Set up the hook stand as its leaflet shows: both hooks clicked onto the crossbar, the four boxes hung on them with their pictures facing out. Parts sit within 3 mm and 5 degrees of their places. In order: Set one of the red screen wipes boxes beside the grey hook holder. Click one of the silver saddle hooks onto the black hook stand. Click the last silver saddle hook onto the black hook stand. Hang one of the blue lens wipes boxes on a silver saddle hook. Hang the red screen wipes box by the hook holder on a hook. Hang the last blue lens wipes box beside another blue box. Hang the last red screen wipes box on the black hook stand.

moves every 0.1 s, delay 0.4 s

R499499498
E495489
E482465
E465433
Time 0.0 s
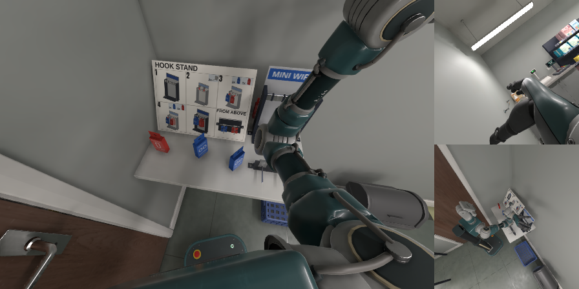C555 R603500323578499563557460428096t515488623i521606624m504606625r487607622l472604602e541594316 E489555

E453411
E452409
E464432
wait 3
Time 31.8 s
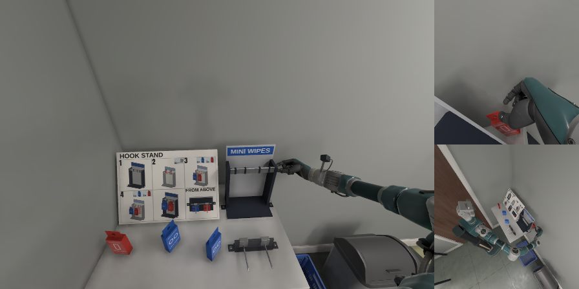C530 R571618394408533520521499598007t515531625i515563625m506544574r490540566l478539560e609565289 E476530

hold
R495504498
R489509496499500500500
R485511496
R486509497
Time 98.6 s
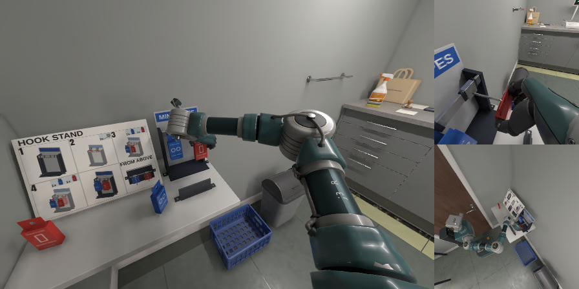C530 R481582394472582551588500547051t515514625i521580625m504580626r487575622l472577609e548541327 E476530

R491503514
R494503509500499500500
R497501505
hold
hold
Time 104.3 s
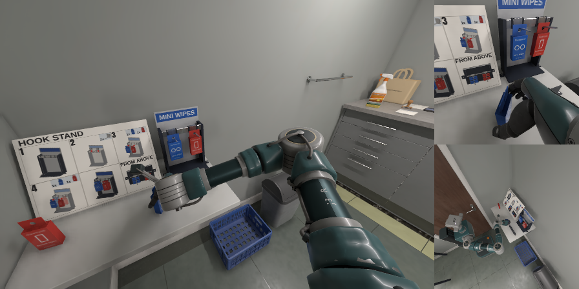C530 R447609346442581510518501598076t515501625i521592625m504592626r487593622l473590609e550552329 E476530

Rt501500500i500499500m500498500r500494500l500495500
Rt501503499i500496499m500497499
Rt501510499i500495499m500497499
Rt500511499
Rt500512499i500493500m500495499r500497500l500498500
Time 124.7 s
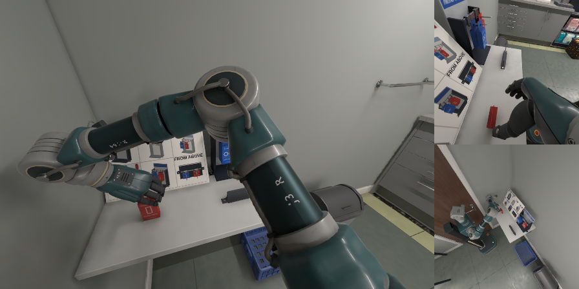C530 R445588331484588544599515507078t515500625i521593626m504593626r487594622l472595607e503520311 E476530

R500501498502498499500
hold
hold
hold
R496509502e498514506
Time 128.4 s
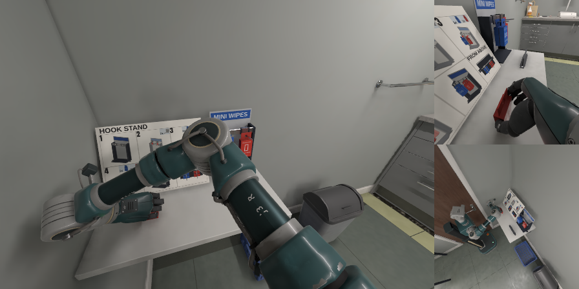C530 R440609336482581557596501529051t515513624i521579625m504579625r487574622l473576609e496543317 E476530

R508476498e507472494
R522468495e516456492
R537470491e528456495
R548472489e537456495
R553476490e542464497
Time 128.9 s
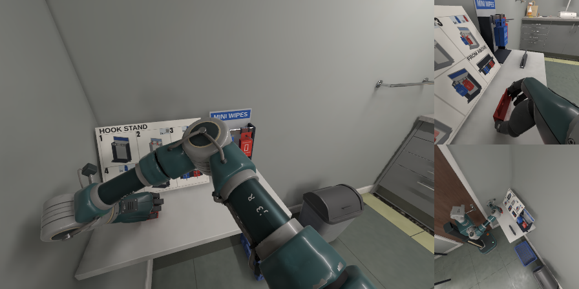C530 R440607336482581556596501529051t515512624i521578625m504578625r487572622l473574609e497542317 E476530

R555478494500501499500e547470498
R556480499e550470493
R556483507e553475492
R555486513e558485496
R552491521e559498500
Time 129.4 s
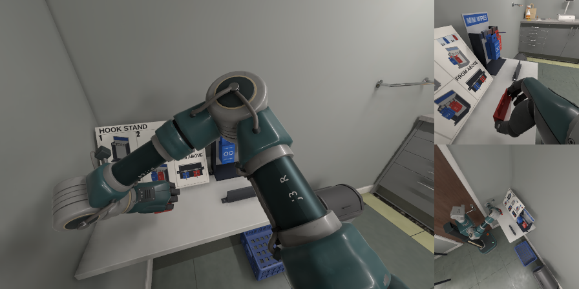C530 R458593333481580557596501529051t515512624i521578625m504578625r487572622l473574609e511520315 E476530

R549494528e559504499
R548496532500501499500e558510499
R547496533e558517499
R547497533e556519496
R547497534e553519491
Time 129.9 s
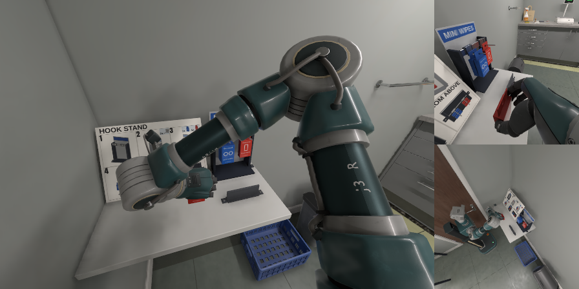C530 R486585338482580557596501529051t515512624i521578625m504578625r487572622l473574609e539511313 E476530

R547496534500501500500e550520488
R546496533e550532490
R546496534e549542492
R546497534e543543491
R540497533e531534491
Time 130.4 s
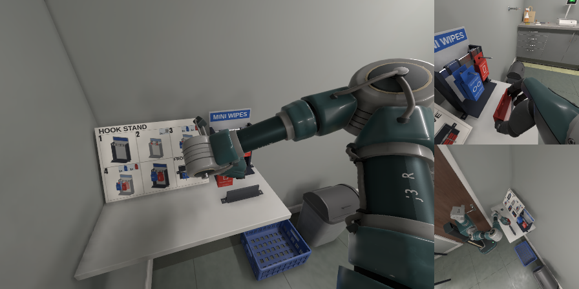C530 R510584355483581556596501528051t515512624i521578625m504578625r487572622l473574609e568518311 E476530

R530497531e519524494
R515498527e505513501
R503498522
R498499512
hold
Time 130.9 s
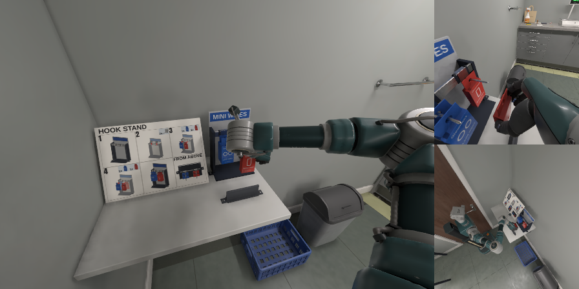C530 R532583373483581556596501527051t515512624i521578625m504578625r487572622l473574609e589535306 E476530

hold
hold
R499499499
R499499502
R500498506500498499500
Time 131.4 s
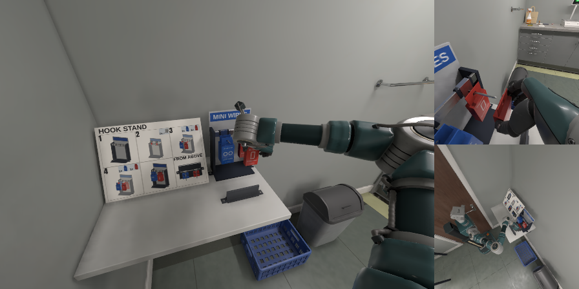C530 R536583382483581556596501527051t515512624i521578625m504578625r487572622l473574609e590538307 E476530

R499498510500497499500e500508503
R497500514e497509506
R495502517
R494501518
R494501515
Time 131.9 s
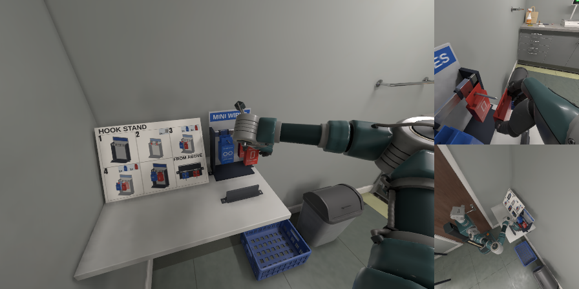C530 R536583384483581556596501528051t515512624i521578625m504578625r487572622l473574609e589538307 E476530

R496502511
R498502506
hold
hold
R499499498
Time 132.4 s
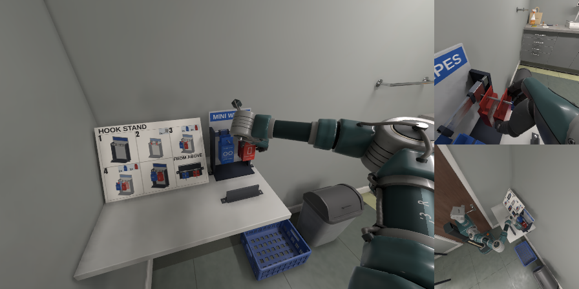C530 R535583392483581555595500530051t515512624i521578625m504578625r487572622l473574609e585539311 E476530

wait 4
R499499498
hold
hold
hold
Rt500506500i500497500m500497500
Rt500499500i500499500m500499500
Ri500501500m500501500r500501500l500501500
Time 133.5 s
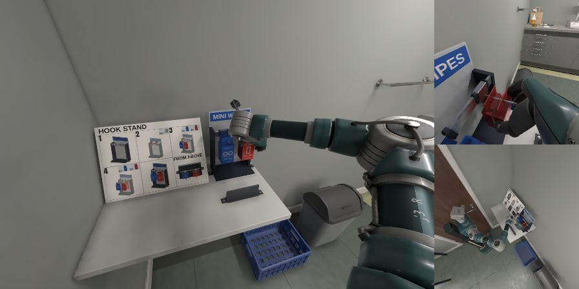C530 R534584394483581556595500530051t515512624i521578625m504578625r487572622l473574609e584539312 E476530

Rt500499500i500502500m500502500r500502500l500502500
Rt500499500i500503500m500503500r500503500l500503500
Rt500498500i500503500m500503500r500504500l500504500
Rt500494500i500507500m500508500r500512500l500512500
Rt500496500r500513500
Rl501507500
Ri500502500
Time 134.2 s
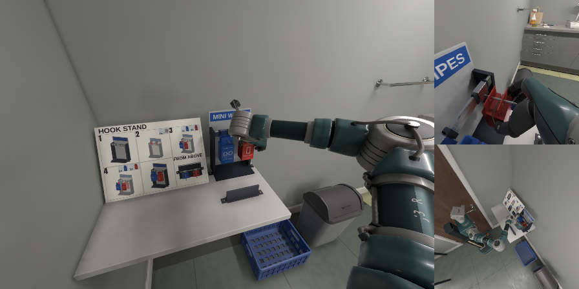C530 R534584394483581556595500530056t515509624i521581625m504581626r487575622l473576609e584539312 E476530

Rl500502499
hold
Rt500501500l499502499
hold
Rl499504499
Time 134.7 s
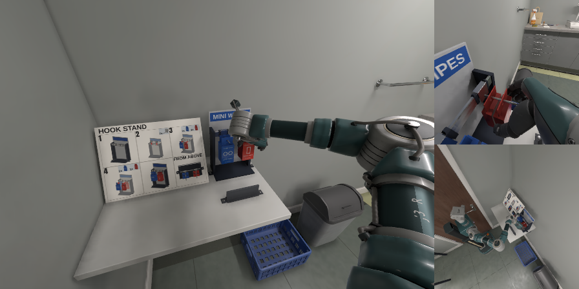C530 R534584394483581556595500530068t515505624i521588625m504588626r487588622l473588609e584539312 E476530

R499497498t500497500i500503500m500503500r500503500l499506498
R501489492t500492500i500508500m500509500r500509500l499510496
R503478484t500488500i500512500m500513499r500512499l500511496
R506468477r500509499l500510496
R508460474t500495500
R508454473501500500500m500501500
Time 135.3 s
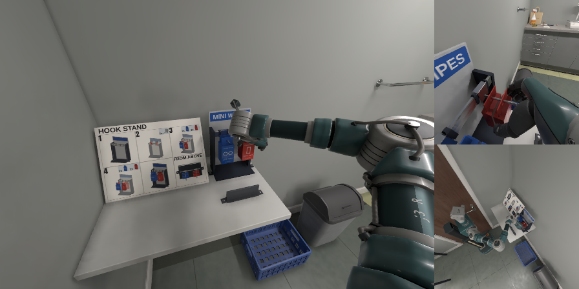C530 R534583394483581556595500530071t515504624i521590625m504590626r487590622l472590609e584539312 E476530

R509450473e512490484
R510451470501501500500
R512458466502502501500
R515481461502502501500
R516503459502502501500
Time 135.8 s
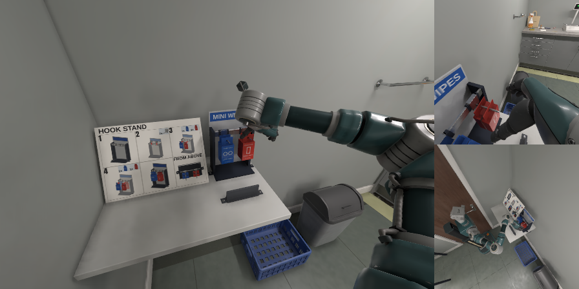C530 R537565383482581556595500530094t515492624i521601625m504601625r487601621l473600605e590537306 E476530

R512516466
R507516478
R502510489
hold
hold
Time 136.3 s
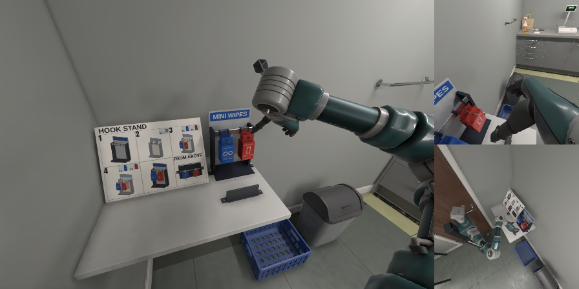C530 R545554365482579559596501528093t515493624i521601625m504601625r487601621l473599605e598538298 E476530

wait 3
R499500499501500500500
hold
hold
R500499498
hold
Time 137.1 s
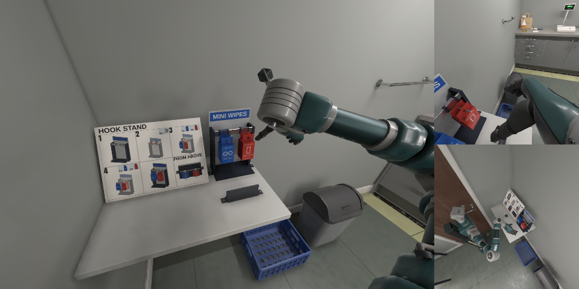C530 R546558361482579559596501527093t515493624i521601625m504601625r487601621l473599605e602542296 E476530

hold
hold
hold
hold
hold
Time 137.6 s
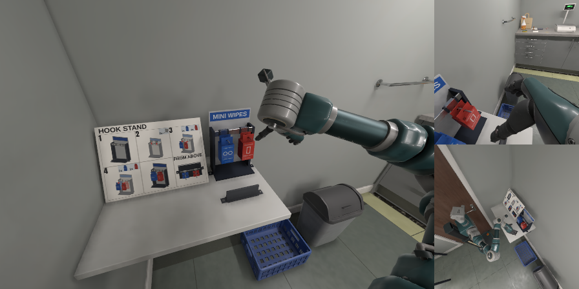C530 R546558361482578560596501527093t515493624i521601625m504601625r487601621l473599605e602542296 E476530

hold
hold
hold
hold
hold
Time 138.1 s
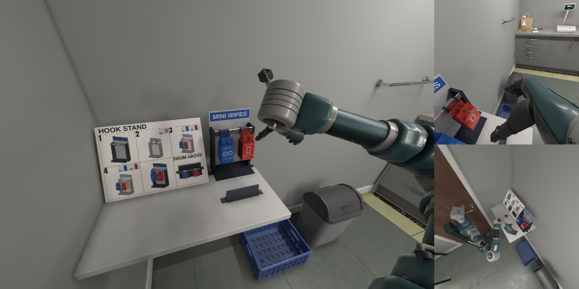C530 R546558361482578560596501527093t515493624i521601625m504601625r487601621l473599605e602542296 E476530

done
